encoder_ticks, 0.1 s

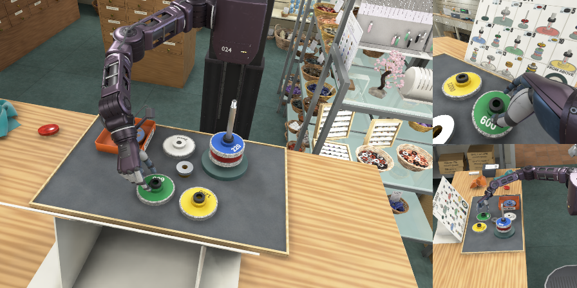R joints 83 34 -96 51 118 -37 8, 681 -150 55, -5 52 -86, 100 9 0, 32, tips 13 9 105, 13 70 105, 5 36 62, -8 33 55, -18 33 50. Torso joints 656. Base. Camera 1192 36 661, -75 -4 -66, -14 99 10
2996,2431,954,2634,3396,1624,2138,32,13,9,105,13,70,105,5,36,62,-8,33,55,-18,33,50,656,0,0,2048

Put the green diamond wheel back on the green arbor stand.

2979,2421,953,2634,3387,1643,2144,27,13,10,105,13,69,105,4,36,62,-9,34,55,-18,33,49,656,0,0,2048
